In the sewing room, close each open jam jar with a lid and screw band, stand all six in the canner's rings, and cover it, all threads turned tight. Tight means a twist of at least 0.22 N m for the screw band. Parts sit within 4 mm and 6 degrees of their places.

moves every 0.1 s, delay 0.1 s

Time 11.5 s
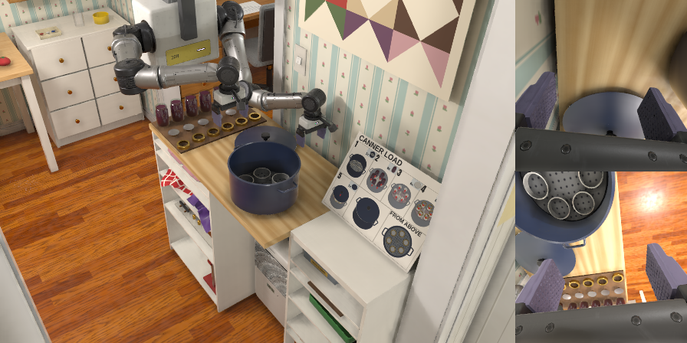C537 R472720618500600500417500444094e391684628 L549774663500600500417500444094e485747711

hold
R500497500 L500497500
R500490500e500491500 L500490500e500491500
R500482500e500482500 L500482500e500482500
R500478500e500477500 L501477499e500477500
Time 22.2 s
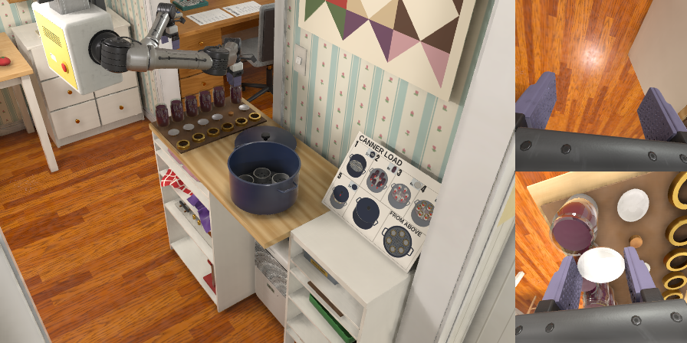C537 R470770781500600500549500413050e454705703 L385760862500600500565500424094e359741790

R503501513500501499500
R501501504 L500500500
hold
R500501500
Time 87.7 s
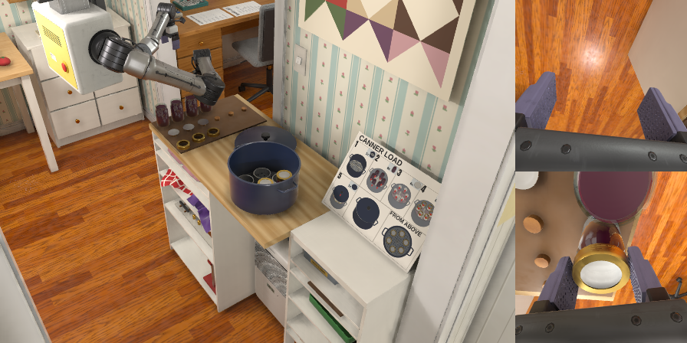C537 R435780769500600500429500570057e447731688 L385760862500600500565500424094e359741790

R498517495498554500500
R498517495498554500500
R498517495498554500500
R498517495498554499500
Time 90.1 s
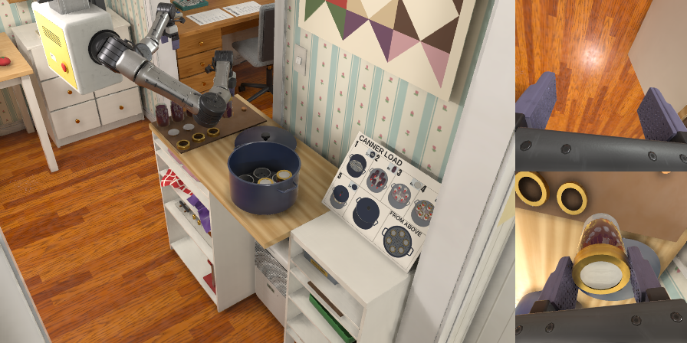C537 R464759720500600500551500586057e452726643 L385760862500600500565500424094e359741790

R531484450499485500500
R531484449500485500500
R531484449500485499500
R531484449500484499500
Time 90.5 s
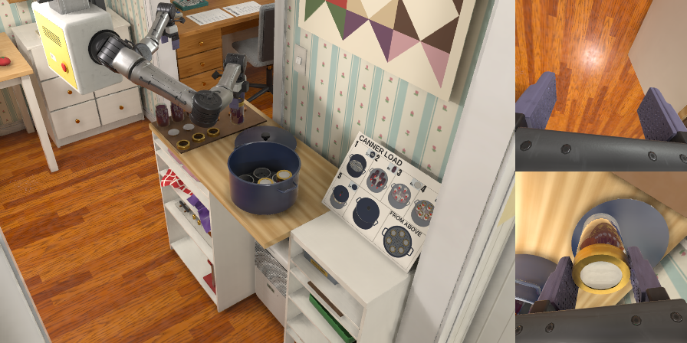C537 R477753698499600500530500595057e451713623 L385760862500600500565500424094e359741790

R530484449500484500500
R531484449499485500500
R531484449499485499500
R531485449500485500500
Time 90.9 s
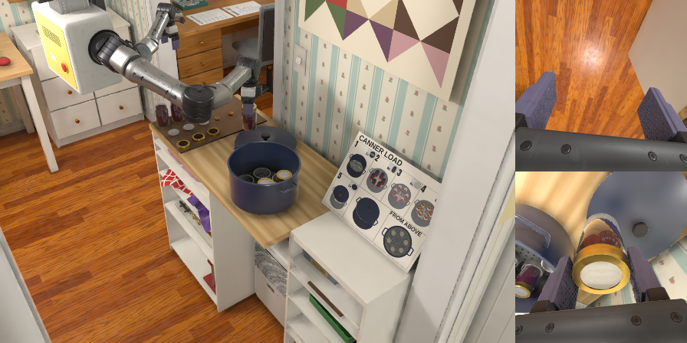C537 R489746676500600500508500600057e446699609 L385760862500600500565500424094e359741790

R531487448500484500500
R532490448500484499500
R531493448500485499500
R531494448499485500500
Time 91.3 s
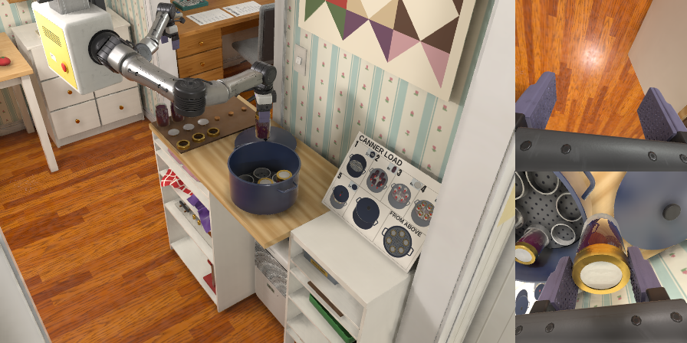C537 R502742654500600500484500599057e442689601 L385760862500600500565500424094e359741790

R529495451499485500500
R527497456500487500500
R521498465500490500500
R514498476499492500500
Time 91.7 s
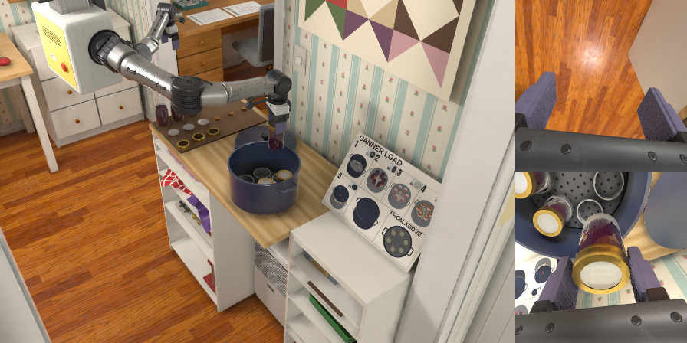C537 R514740633500600500465500594057e440686599 L385760862500600500565500424094e359741790

R507499488
hold
hold
hold
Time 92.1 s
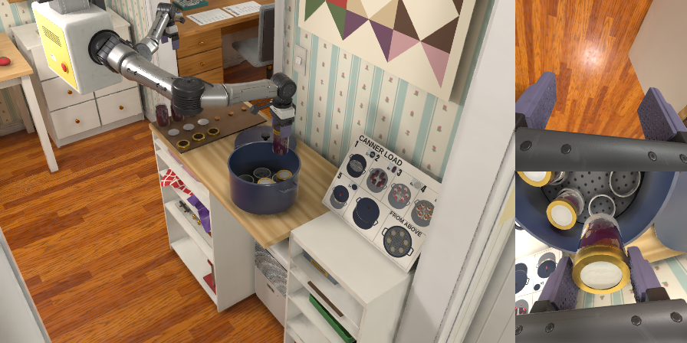C537 R516740629500600499460501592057e441687600 L385760862500600500565500424094e359741790

hold
R502511501501500500500
R503524502
R502536502
R502541501
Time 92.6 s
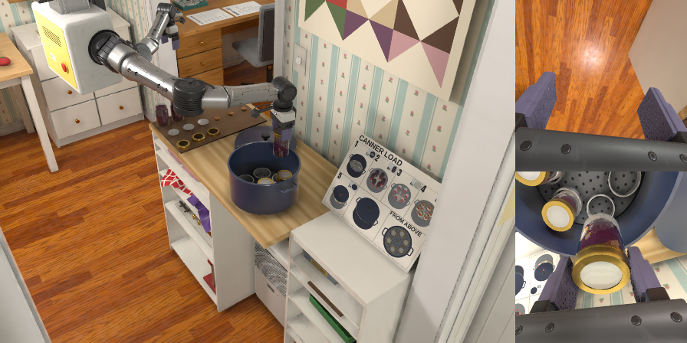C537 R517746629500600500460500592057e441689601 L385760862500600500565500424094e359741790

R502542500
R501540500
R500533500500500499500
R500525500
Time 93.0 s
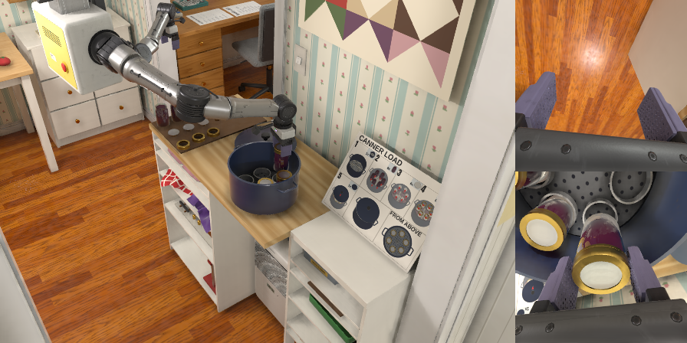C537 R518764629500600500460500592057e443697604 L385760862500600500565500424094e359741790

R501517500
R500513500
R500511500
R500510499
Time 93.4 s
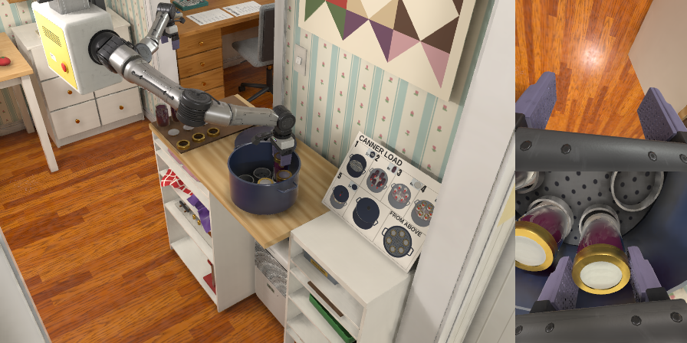C537 R518774630500600500460500592057e443702606 L385760862500600500565500424094e359741790

R500508500
R501506500
R501504500
R501503500
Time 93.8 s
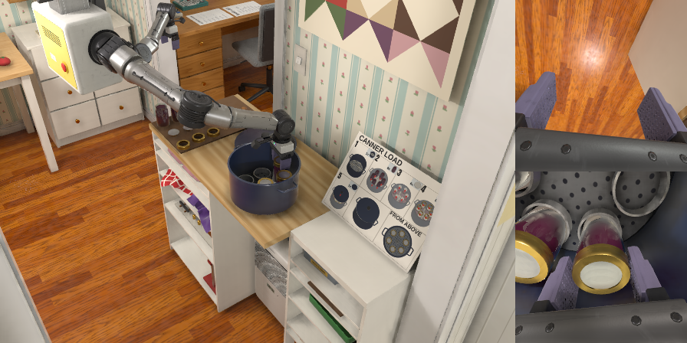C537 R518777629500600500460500592057e444704607 L385760862500600500565500424094e359741790

R500502500
hold
R500499500
hold
R500500500500500500510
R500500500500500500505
hold
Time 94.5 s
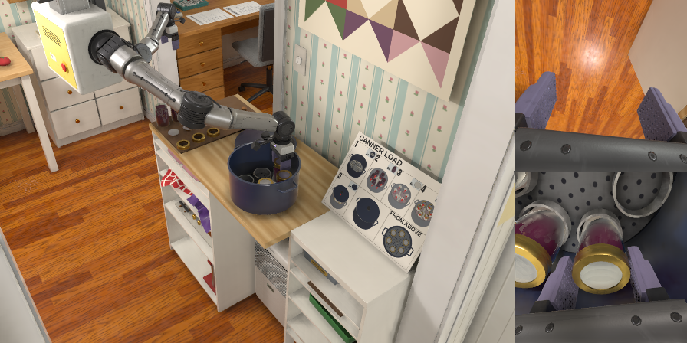C537 R518778629501600500460500592057e444704607 L385760862500600500565500424094e359741790

hold
R500498500
R500484500
R499467502500499500500
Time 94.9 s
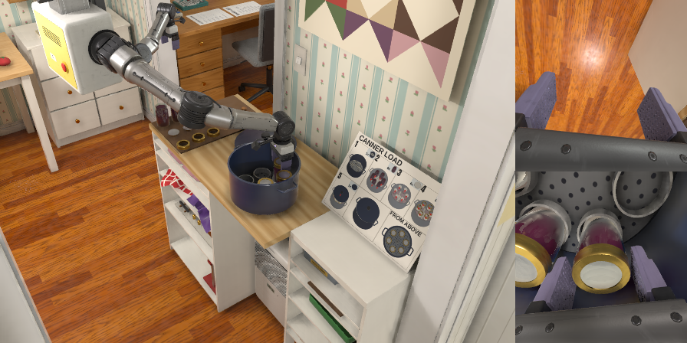C537 R518778629500600500460500592062e444704607 L385760862500600500565500424094e359741790

R492457511500496500500
R481458523500493501500
R471471535500490501500
R465486544501488500500
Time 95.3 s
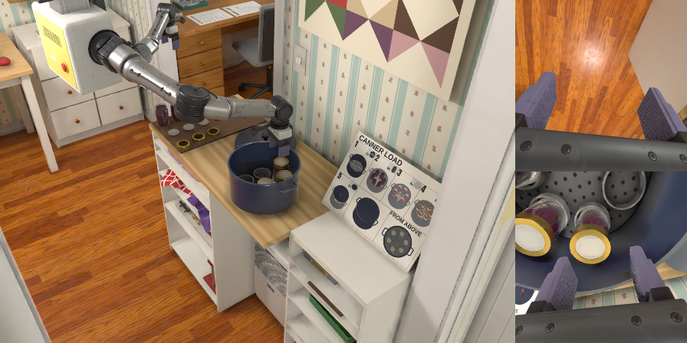C537 R514762634501600500455500589062e442694602 L385760862500600500565500424094e359741790

R461496548501487500500
R460499549500486501500
R461501549500486501500
R461503549501486501500
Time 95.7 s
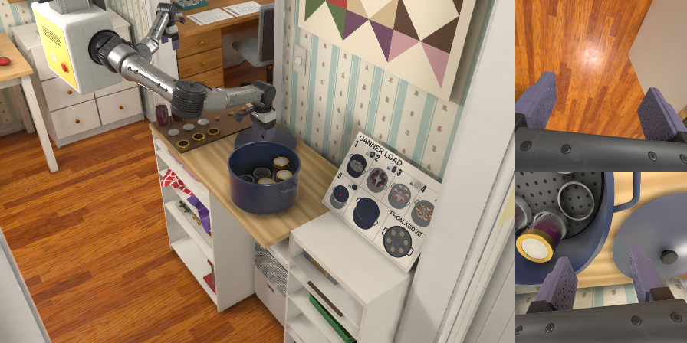C537 R499758654501600500439500579062e441690600 L385760862500600500565500424094e359741790

R461508548501486501500
R462512547500487500503
R463517547500487500500
R464519546500487500500
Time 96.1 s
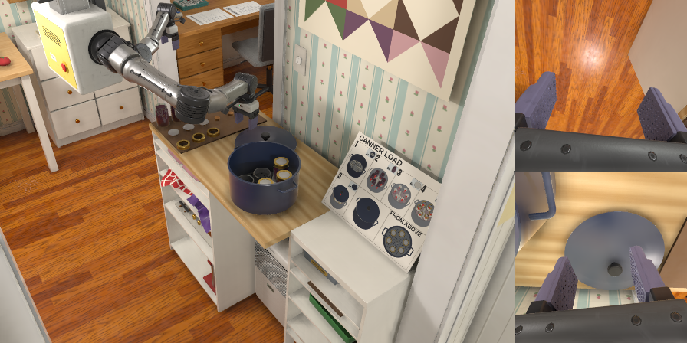C537 R482761675501600500424500565062e443699604 L385760862500600500565500424094e359741790

R464520545500487501500
R464520545500487500500
R464521545500487500500
R463521546500487500500
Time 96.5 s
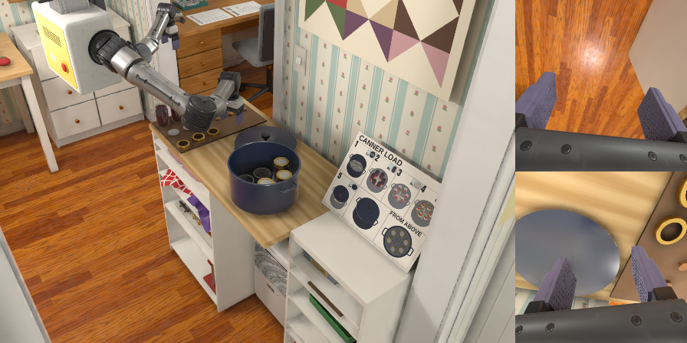C537 R467769694500600500413500549065e446714616 L385760862500600500565500424094e359741790

R463520546501487500500
R464519545501487500500
R464520544500487500500
R464520544500488500500
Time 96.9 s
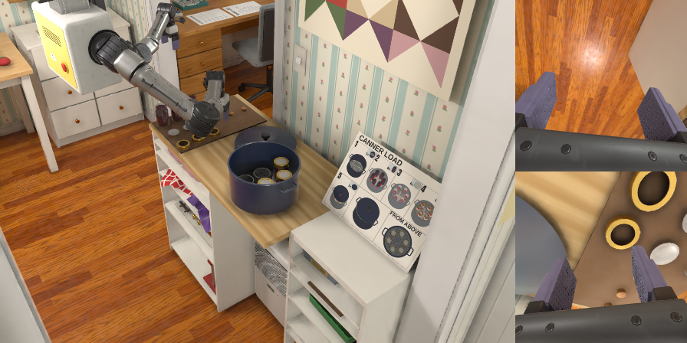C537 R452778714500600501405500531065e447729632 L385760862500600500565500424094e359741790

R467520542500488500500
R471520537500489500500
R479519526500493500500
R487516516500496500500
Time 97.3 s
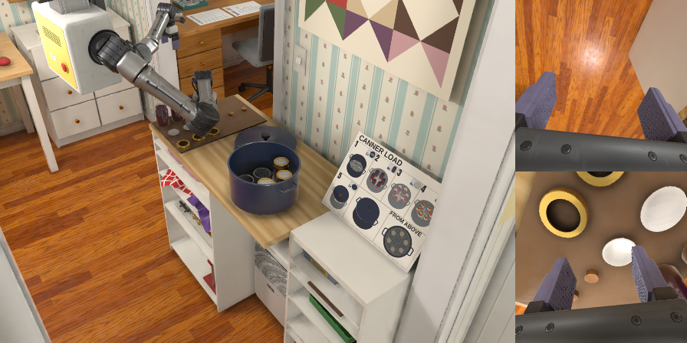C537 R438787732500600500401500514065e444740651 L385760862500600500565500424094e359741790

R494510507
hold
hold
hold
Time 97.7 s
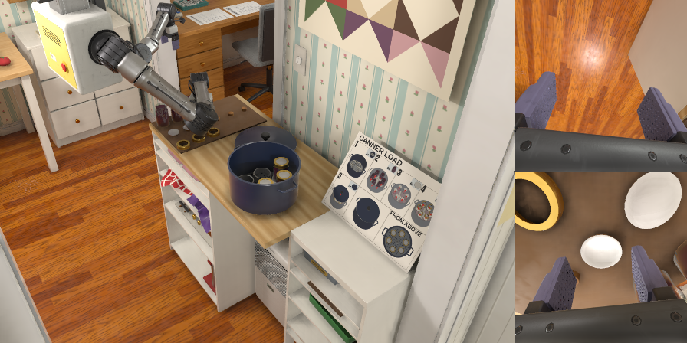C537 R434792737501600500401501510065e442743655 L385760862500600500565500424094e359741790

hold
R500507500
R500515500500499501500
R499516500
R500512500500500500481
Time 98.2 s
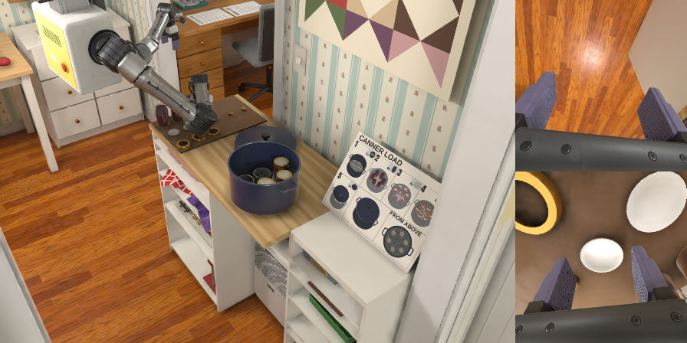C537 R434795737500600500400500510065e442744655 L385760862500600500565500424094e359741790

R500507500
hold
R500500500
hold
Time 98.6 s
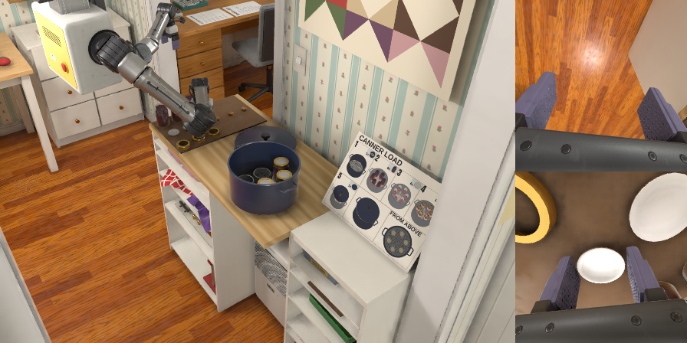C537 R434798737500600500400500510051e441745656 L385760862500600500565500424094e359741790

hold
R500498500500500500495
R500485501500498500500
R499471503500494500500
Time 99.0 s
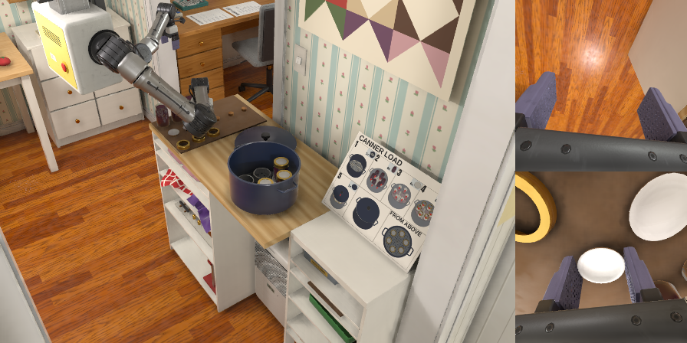C537 R434796737500600500400500509050e441744656 L385760862500600500565500424094e359741790

R496458507500484500500
R491452513500474500500
R486455520500469500500
R481464527500469501500
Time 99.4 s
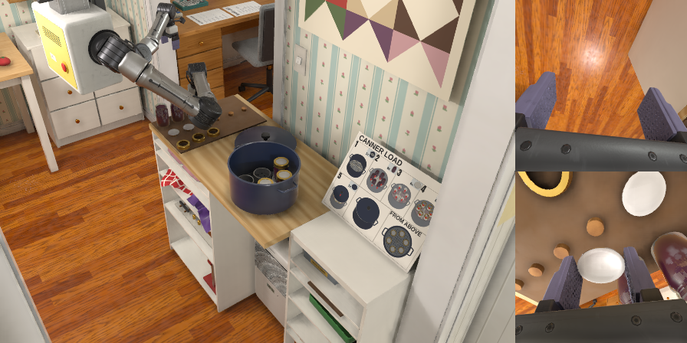C537 R431779741500600501402500481050e446739659 L385760862500600500565500424094e359741790

R477478532500471501500
R476490534500474500500
R480497528500481500500
R485498520500487500500
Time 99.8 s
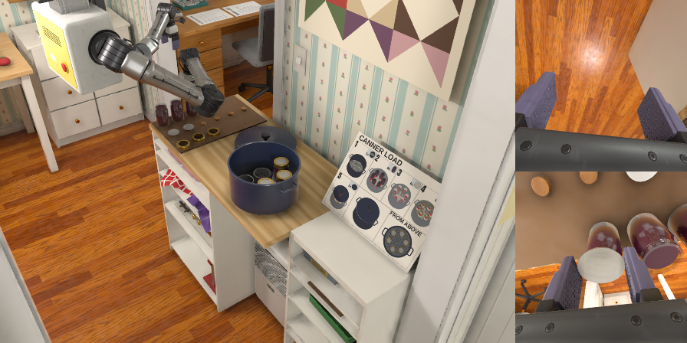C537 R422771754500600500417500444050e448735675 L385760862500600500565500424094e359741790

R493499510500493500500
hold
R500500500
hold
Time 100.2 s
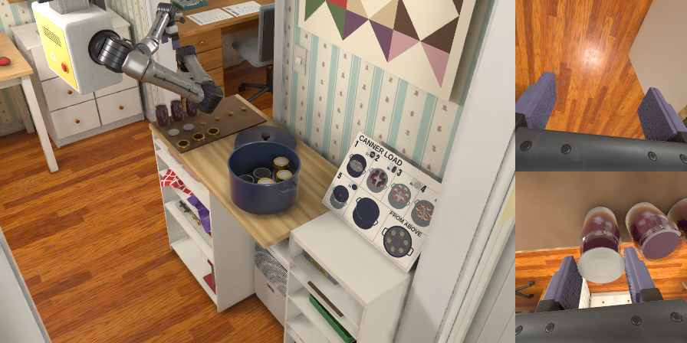C537 R419770758499600500423500437050e447734682 L385760862500600500565500424094e359741790

R500502500
R500509501
R501517501500500499500
R500515501
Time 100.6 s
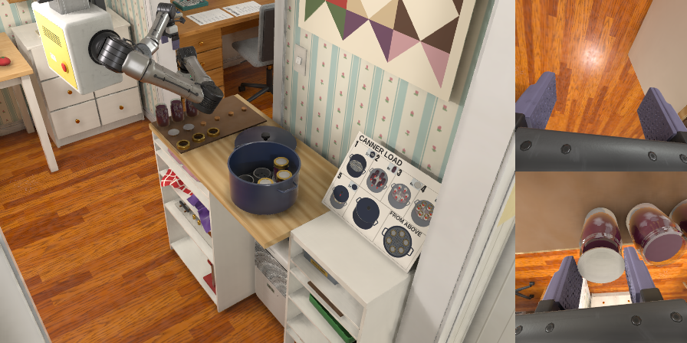C537 R420773758500600500422500437050e447735682 L385760862500600500565500424094e359741790

R500509500500500500514
hold
hold
hold
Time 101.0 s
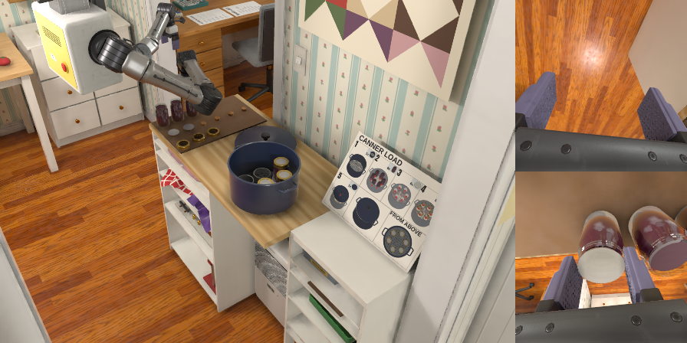C537 R420776759500600500422500437058e446736681 L385760862500600500565500424094e359741790

hold
hold
R501499498500499500500
R506493491500494500500
R513489482500488500500
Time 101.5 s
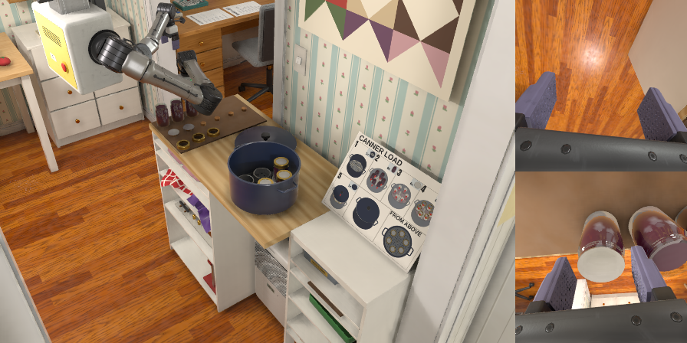C537 R420776758500600500423500436064e446736681 L385760862500600500565500424094e359741790

R522493470500477500500
R528502460500467500500
R529512456500464500500
R529519458500466500500
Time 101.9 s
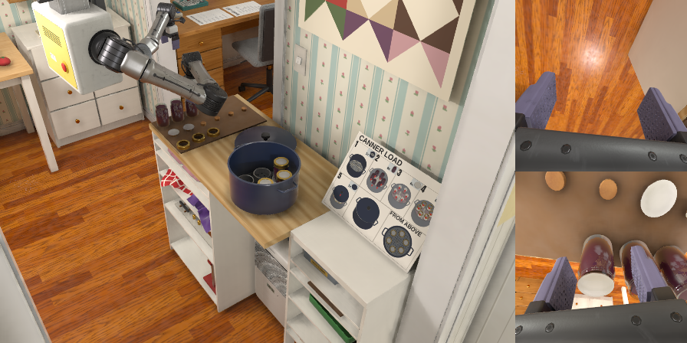C537 R428774746500600500447500415064e452730668 L385760862500600500565500424094e359741790

R527525461500464500500
R526528463500461500500
R523528466500462500500
R520525471500466500500
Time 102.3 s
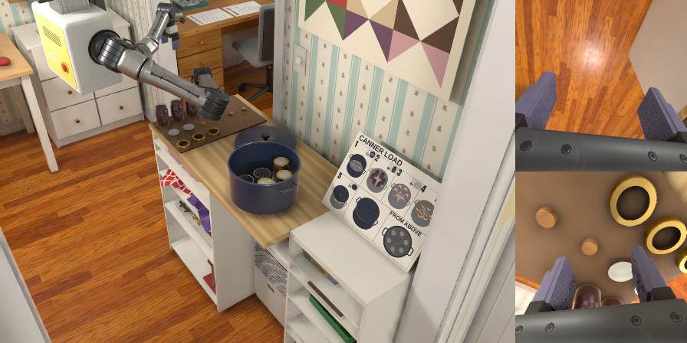C537 R440784729500600501499501400064e455723649 L385760862500600500565500424094e359741790

R516520478500474500500
R511513484500482499500
R506507492500490499500
R502502498
